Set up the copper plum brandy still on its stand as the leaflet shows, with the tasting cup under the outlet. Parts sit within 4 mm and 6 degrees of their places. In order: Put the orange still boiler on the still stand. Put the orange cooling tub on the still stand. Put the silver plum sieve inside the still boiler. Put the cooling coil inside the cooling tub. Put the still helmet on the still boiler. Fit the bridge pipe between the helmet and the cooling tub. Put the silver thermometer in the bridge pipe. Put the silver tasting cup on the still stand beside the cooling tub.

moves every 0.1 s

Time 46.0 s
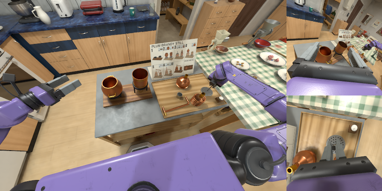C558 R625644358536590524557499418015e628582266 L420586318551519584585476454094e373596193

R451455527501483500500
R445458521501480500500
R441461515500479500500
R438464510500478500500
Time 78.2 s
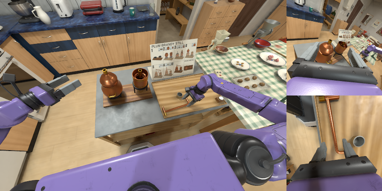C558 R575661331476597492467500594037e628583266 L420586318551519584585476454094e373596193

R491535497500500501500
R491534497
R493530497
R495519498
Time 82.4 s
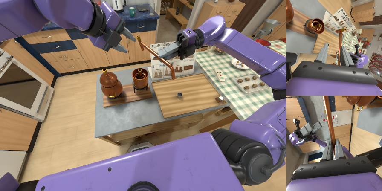C558 R512565330409528469526596513013e618565287 L487555335546571554566432532040e398526253

R479487502 L539510516488496494500
R487493501 L529519519
L522524519498499498500
R499499500500500500500 L517524517
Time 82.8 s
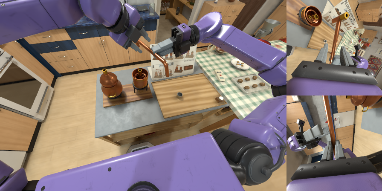C558 R507561331408527471525596510013e617563289 L498559340548574547562433542040e408526262

L512518512
L507511507
hold
hold
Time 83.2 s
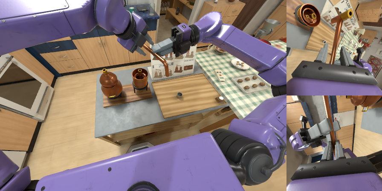C558 R507561331408527471525596510013e617563289 L502565344548574548561433542040e411528265

hold
L499500499
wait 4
L499500500
hold
hold
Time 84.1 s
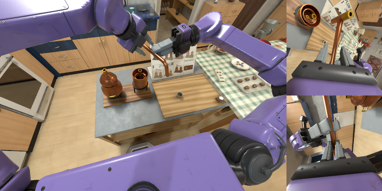C558 R507561331408527471525596510013e617563289 L502565344548574548561433542040e410528265

L499500500500500500460
hold
hold
hold
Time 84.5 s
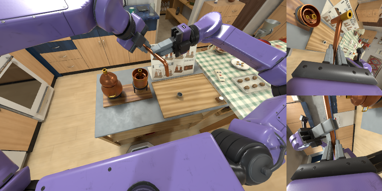C558 R507561331408527471525596510013e617563289 L502565344548573548561433542013e410528265

hold
hold
R500499500500500500537
hold
hold
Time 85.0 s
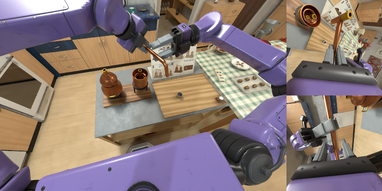C558 R507561331408527471525596510046e617563289 L502565344548574548561433542013e410528265

hold
R505499501
R515496504
R528496507 L496500502500499500500
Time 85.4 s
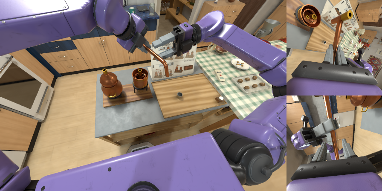C558 R510561332408527471525596510050e617563289 L502565344548574548561433542013e410528265

R540498508 L489502505499496500500
R549508507501500498500 L481504508498491502500
R556519505503501495500 L474507511497485503500
R560530503505502491500 L471508512497481504500
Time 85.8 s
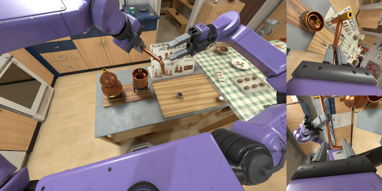C558 R526564334409530473528595512050e621568283 L495567347541576551557435550013e410527264

R562536501507503488500 L470510513497478504500
R562540501508503486500 L471511513496477505500
R562543501509504484500 L472511513496476505500e519485493
R562544501510504483500 L472512512496476505500
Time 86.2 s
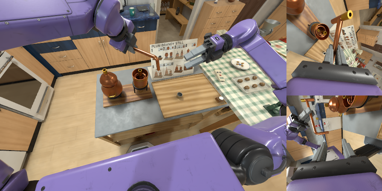C558 R547577335413546481543588519050e626576273 L486571352522580556545440567013e413523262

R563544501511504481500 L472512512496476505500
R563543501511505480500 L472514511496476505500
R564543501512505479500 L472514511496476505500
R564543502512505479500e504514471 L472516511496476505500
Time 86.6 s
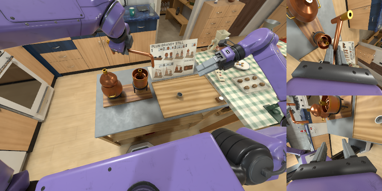C558 R568592336424565493561574527050e628583264 L476576356502583555527446580013e420520261

R565543502512505478500 L473517510496476505500
R565542502512506478500 L474518510497476505500
R566541501512506478500 L475519509497477505500
R566540501512505478500 L475521508496477505500
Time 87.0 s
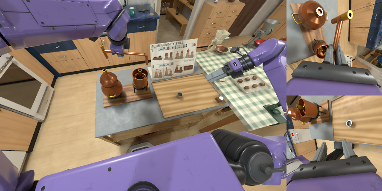C558 R590606337442581509579553531050e629587254 L467582359483585550507451587013e428520264

R566540501512505479500 L476523507496477505500
R566540501511505480500 L478526506496478505500
R566540501511505481500 L482528505497480505500
R566539501510505482500 L488528503498485503500
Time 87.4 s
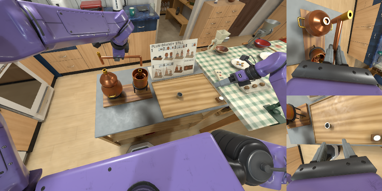C558 R609617337459589521589534532050e629591245 L461590361468586540489454588013e435524269

R566539501510504483500 L493526501499491502500
R565539501509504484500 L497521499
R564540501508504485500 L499512499
R562541501508504487500
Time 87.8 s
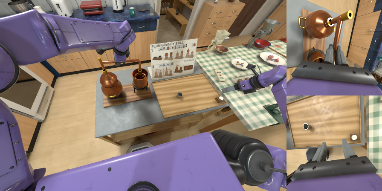C558 R633632338478592533595512530050e627594239 L459597361463585537483455588013e437527272

R560543501507503488500
R554543502506502491500
R544541504504502493500
R529536507502501496500
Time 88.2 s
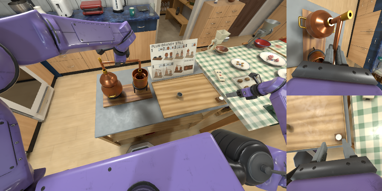C558 R650647339487591539596502528050e626597239 L459598361464585537483455588013e437527272

R515530508
R506521508
hold
R500504502
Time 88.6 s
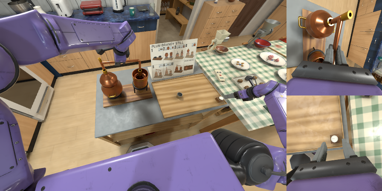C558 R653653341488591539596501528050e627598242 L459598361464586537483455588013e437527272

hold
hold
hold
R498509504 L500502499
R497519508 L499504498499500500500
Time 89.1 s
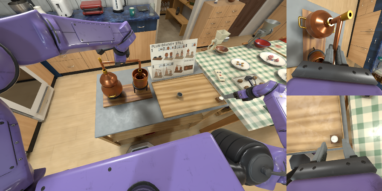C558 R653654342488591539596500528050e627598243 L459598361464585537483455588013e437527272

R496527512500500499500 L499507498
R496531514 L499508499
R496530513 L500509500
R497526511 L500508500
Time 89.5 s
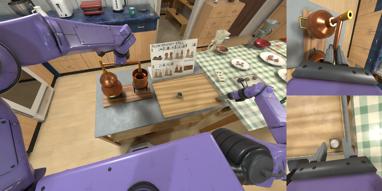C558 R651664346489591539596500528050e626600247 L459600361463586536483456588013e437528273

R498516507 L500506499e503500500
R499508503
hold
R500500500
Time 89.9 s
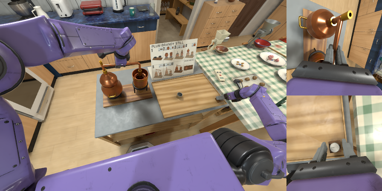C558 R651668348489591539596500528050e626601250 L459602361463586536483456588013e438528273

L500499500
hold
L500501500
L500504500
